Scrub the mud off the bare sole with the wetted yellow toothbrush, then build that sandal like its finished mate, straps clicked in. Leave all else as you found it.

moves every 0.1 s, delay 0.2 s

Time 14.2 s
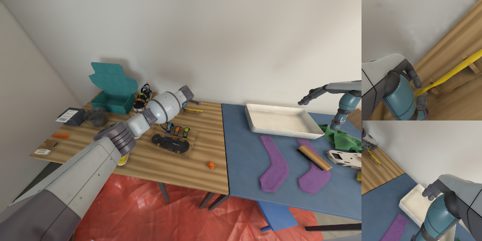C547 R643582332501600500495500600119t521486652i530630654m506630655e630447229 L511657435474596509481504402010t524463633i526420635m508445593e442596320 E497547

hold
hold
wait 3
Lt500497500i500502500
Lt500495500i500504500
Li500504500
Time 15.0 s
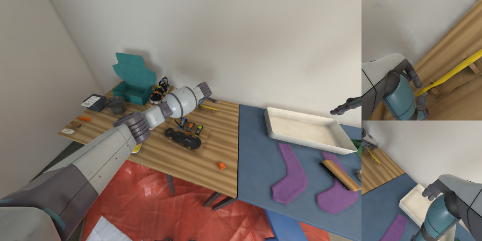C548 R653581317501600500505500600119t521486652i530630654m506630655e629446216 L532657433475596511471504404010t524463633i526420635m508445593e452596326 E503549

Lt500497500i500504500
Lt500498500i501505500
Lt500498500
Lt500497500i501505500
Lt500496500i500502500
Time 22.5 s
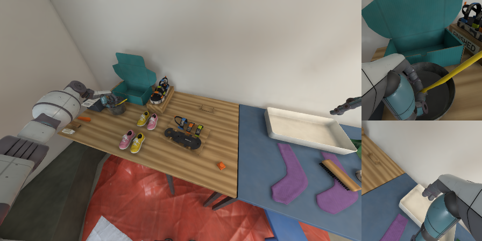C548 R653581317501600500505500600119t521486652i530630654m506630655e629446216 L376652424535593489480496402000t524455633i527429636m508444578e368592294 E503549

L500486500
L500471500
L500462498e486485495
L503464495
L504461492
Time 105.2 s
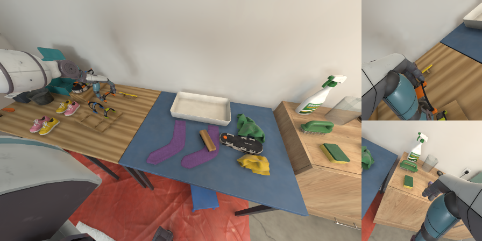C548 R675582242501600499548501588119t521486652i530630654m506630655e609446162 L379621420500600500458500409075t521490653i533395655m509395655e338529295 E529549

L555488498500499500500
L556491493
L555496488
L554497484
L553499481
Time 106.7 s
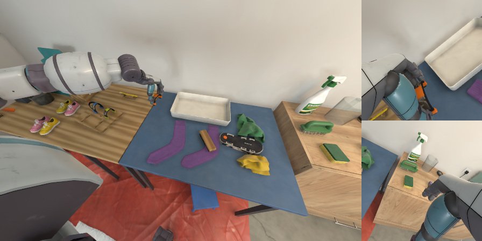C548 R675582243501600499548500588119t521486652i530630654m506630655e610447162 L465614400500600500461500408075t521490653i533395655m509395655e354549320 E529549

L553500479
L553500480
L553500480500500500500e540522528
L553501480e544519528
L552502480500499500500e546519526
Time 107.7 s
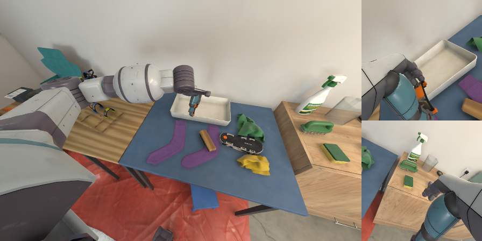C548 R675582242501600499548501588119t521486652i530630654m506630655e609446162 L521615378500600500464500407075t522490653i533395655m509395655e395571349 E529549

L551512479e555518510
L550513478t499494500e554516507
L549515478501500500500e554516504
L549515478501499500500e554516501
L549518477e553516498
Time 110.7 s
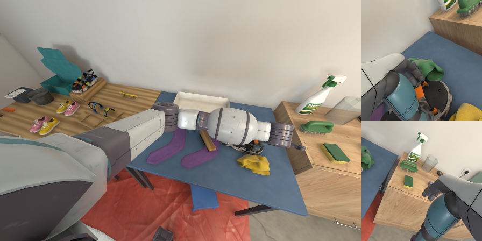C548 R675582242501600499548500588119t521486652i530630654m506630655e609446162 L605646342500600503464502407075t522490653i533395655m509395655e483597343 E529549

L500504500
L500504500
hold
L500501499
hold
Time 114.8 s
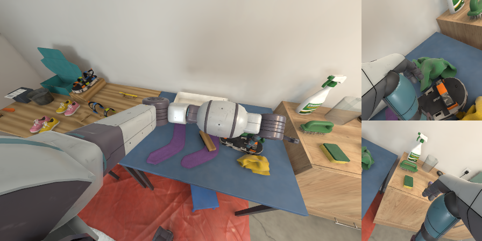C548 R675582242500600499548500588119t521486652i530630654m506630655e609446162 L591636345500600503463503407092t521498653i534386655m509386654e472593348 E529549

L446484512e446489509
L446486513e445488507
L447488515e444488504
L446489518499500500500e442487501
L446492519e440486498
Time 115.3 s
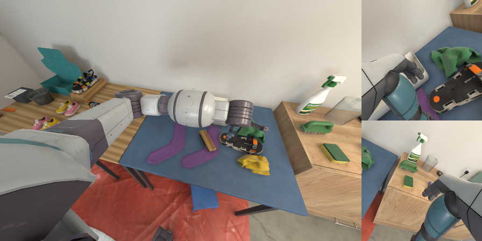C548 R675582243500600499548500588119t521486652i530630654m506630655e610447162 L563627352500600503463503407092t522498653i534386655m509386654e444588354 E529549

L447495520e440485494
L448497522499501501500e441483490
L448499523e441482487
L448501524e443482485
L449503525e445481482
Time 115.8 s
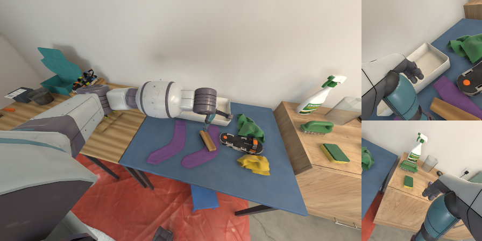C548 R675582243501600499548500588119t521486652i530630654m506630655e610447161 L535624362500600502461502408092t522498653i534386655m509386654e413580352 E529549

L449503526e447479480
L449503527
L449504526
L450503526500500499500
L450504526
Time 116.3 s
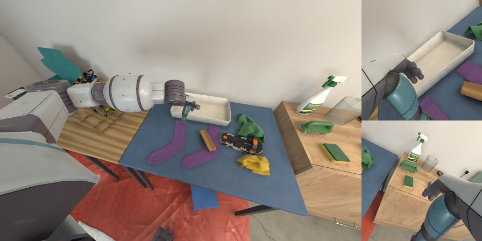C548 R675582242500600499548500588119t521486652i530630654m506630655e610447161 L507625376499600502461501408092t522498653i534386655m509386654e383570342 E529549

L450504526
L449504526e467474475
L449503526500501500500e471474476
L449503526e474477476
L450504525e478480478
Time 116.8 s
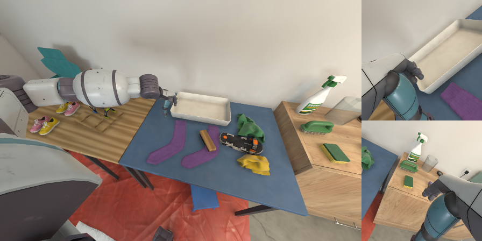C548 R675582242500600499548500588119t521486652i530630654m506630655e610447161 L480627390500600502461501408092t522498653i534386655m509386654e362558328 E529549

L450503526
L450503526
L449503526
L449504526
L449504526500500500500
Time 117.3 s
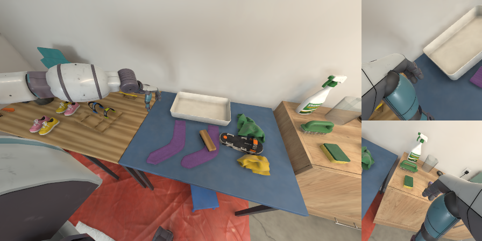C548 R675581242501600499548500588119t521486652i530630654m506630655e609446161 L453628404500600501460501408092t522498653i534386655m509386654e351547317 E529549

L449503525
L448502522
L446502518500500500500
L445502513
L444501509
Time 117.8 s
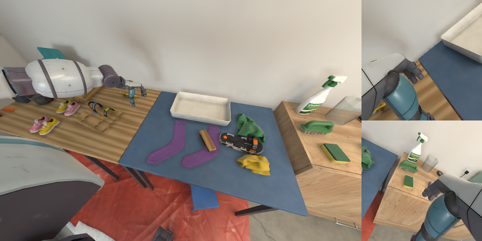C548 R675581242500600499548500588119t521486652i530630654m506630655e609446161 L425630417500600501459501409092t522498653i534386655m509386654e345540309 E529549

L444501503500501500500
L444500498
L444499492e490486480
L444499487
L446497483
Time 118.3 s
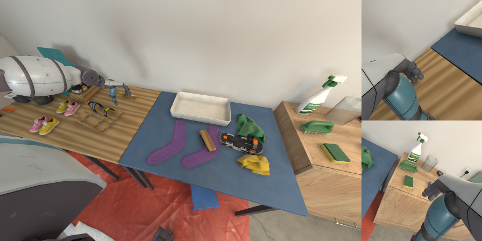C548 R675581242500600499548500588119t521486652i530630654m506630655e609446161 L395631419500600500458500409092t522498653i534386655m509386654e341533301 E529549

L449498478
L456497480
L465498483
L480499490
hold
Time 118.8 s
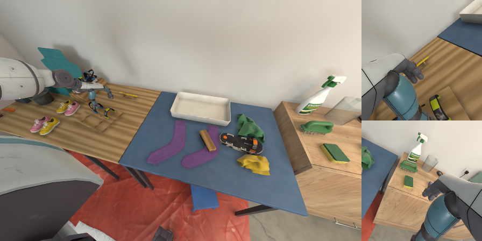C548 R675582243501600499548500588119t521486652i530630654m506630655e610447162 L369630410500600501458501409092t522498653i534386655m509386654e336525289 E529549

hold
hold
L507517499500501500500t500498500i500502500m500502500
L513534498t500496500i500501500
L512540499t500491500i500504500m500504500
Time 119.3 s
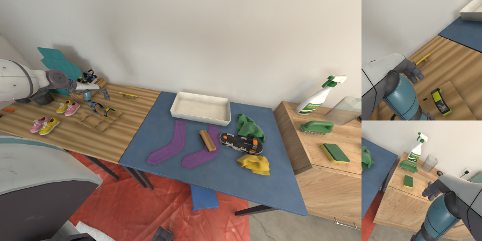C548 R675582243501600499548500588119t521486652i530630654m506630655e610447162 L366630408500600501458501409092t522498653i534386655m509386654e335524286 E529549

L507536500t500499500i500501500m500501500
L504533500t500502500
L502530500m500499500
L500518500
Lt500501500
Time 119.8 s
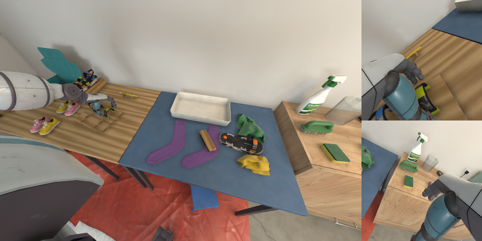C548 R675582243501600499548500588119t521486652i530630654m506630655e610447162 L371650407500600500457500410086t522495653i533388655m509388654e337530293 E529549

L500500499
hold
hold
hold
Lt500496500i500503500m500504500
Lt500492500i500507500m500507500
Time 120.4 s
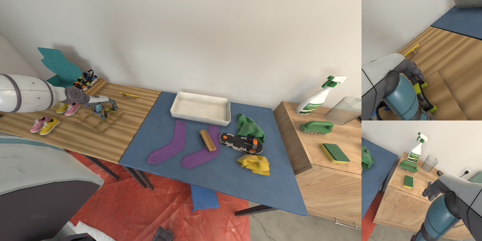C548 R675582243501600499548500588119t521486652i530630654m506630655e610447162 L370653407500600500457501410088t522496653i533388655m509388654e338532295 E529549

Lt500489500i500510500m500510500
Lt500488500i500511500m500510500
Lt500496500i500505500m500505500
Lt500495500i500501500m500501500
Lt500485499i499505500m500505499
Lt501476497i499510499m499509498
L500492500m499510498
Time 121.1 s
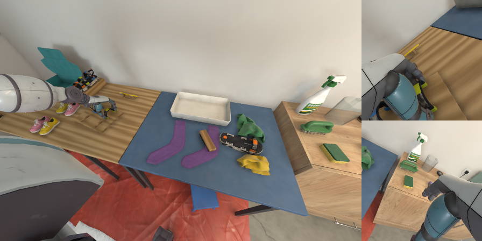C548 R675582243501600499548500588119t521486652i530630654m506630655e610447162 L370652407500600501457501410069t522487653i534398655m509398654e338532295 E529549

L500478500t502476497i499514499m500513498
L502467500m500513498
L504463500
L511464499t502476497
L520467499e498490492
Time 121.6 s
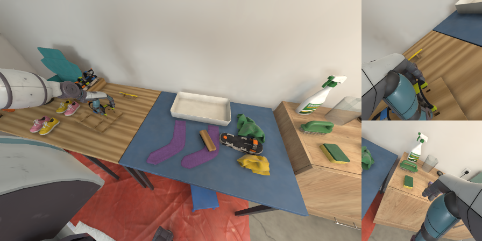C548 R675582243501600499548500588119t521486652i530630654m506630655e610447162 L371643407500600501457501410065t521485653i534398655m509401654e337528292 E529549

L533473498499500500500e499493495
L544480497
L552484497
L556488495
L556488494500499499500
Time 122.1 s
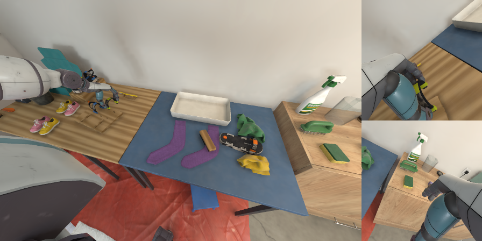C548 R675582243501600499548500588119t521486652i530630654m506630655e610447162 L387628406500600500458500409065t521485653i534398655m509401654e336523289 E529549

L555490492
L555491490
L555493488
L554495486
L555497484
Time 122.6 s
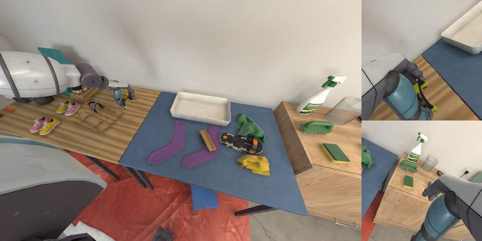C548 R675582243501600499548500588119t521486652i530630654m506630655e610446162 L417622402500600500459500409065t521485653i534398655m509401654e338525294 E529549

L554498483
L553498482499499500500
L553498481
L554499481
L553499482
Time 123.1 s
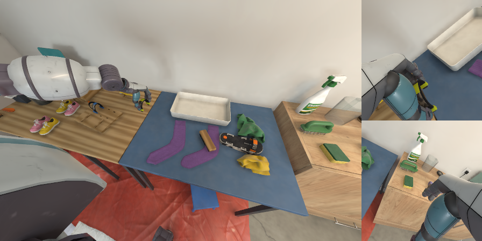C548 R675582243501600499548500588119t521486652i530630654m506630655e610446162 L445620393500600500460500408065t521485653i534398655m508401654e342534304 E529549

L553499482
L553498481500500500500e526529531
L554499481e530528533
L554498482e534528534
L554498481500500500500e538531533
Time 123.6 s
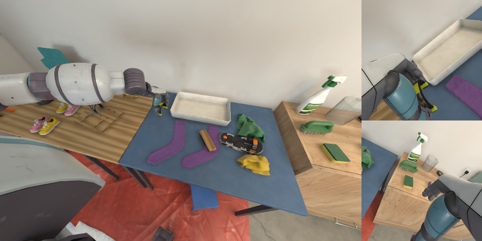C548 R675582242501600499548501588119t521486652i530630654m506630655e610446162 L474619383500600500460500408065t521485653i534398655m508401654e353549319 E529549

L553499481e542532532
L553499482e545529531
L554501482500499501500e551528532
L554502482e553527529
L554504482e555526525
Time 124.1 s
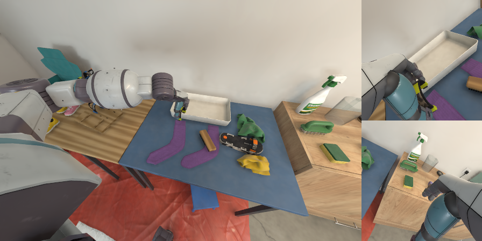C548 R675582242501600499548501588119t521486652i530630654m506630655e609446162 L503619373500600500461500408065t521485653i534398655m508401654e373565336 E529549

L553506483e555525522
L553508483e557524519
L553509484e558522515
L553511485e558520511
L553514485e557519508
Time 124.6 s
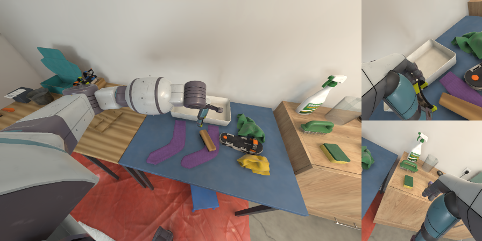C548 R675582242501600499548501588119t521486652i530630654m506630655e609446162 L531621363500600500462500408065t521485653i534398655m508401654e403579349 E529549

L553515485500499499500e557518505
L552516486e556517501
L551517486e554516498
L550519487501500500500e552515496
L546519489e548513494
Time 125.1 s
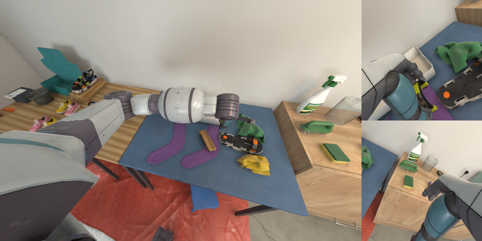C548 R675582242501600499548500588119t521486652i530630654m506630655e609446162 L560629356500600499463499407065t521485653i534398655m508401654e434589353 E529549

L540517490e540510493
L528512493e526506494
L512506497
L501501500500499499500
hold
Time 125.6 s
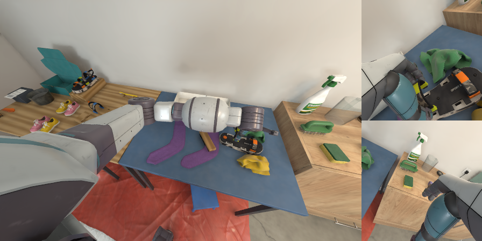C548 R675582243501600499548500588119t521486652i530630654m506630655e609447162 L580638351499600500463500407065t521485653i534398655m508401654e457595350 E529549

Lt503476497i498514498m501510498
L508503497502500501500
L522507490503500502500
L530510486504499503500
L529511487504499503500e537502492
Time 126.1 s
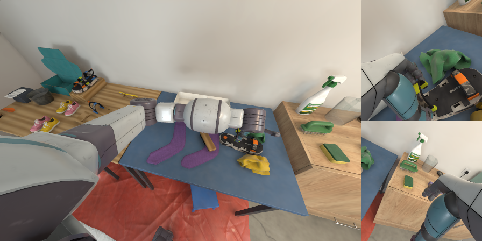C548 R675582243501600499548500588119t521486652i530630654m506630655e610447162 L583639350499600501464501407065t522485653i534398655m509401654e459595350 E529549

L521513491503500503500e527501494
L510515496502500501500e513504495
L503513499
hold
hold
